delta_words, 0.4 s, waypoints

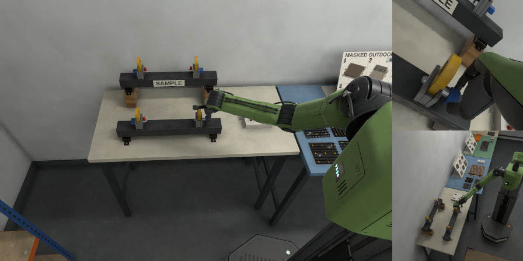R 74 899 826, 2 100 -5, -4 5 100, 13, tips 17 28 124, 17 66 125, 7 45 63, -10 43 55. Base. Camera 1006, 1 77 64, 100 -2 0

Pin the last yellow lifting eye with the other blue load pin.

R left 10 near 1 tipleft 1 close 13t504530488i503470487m500500500r500500500 B500500500
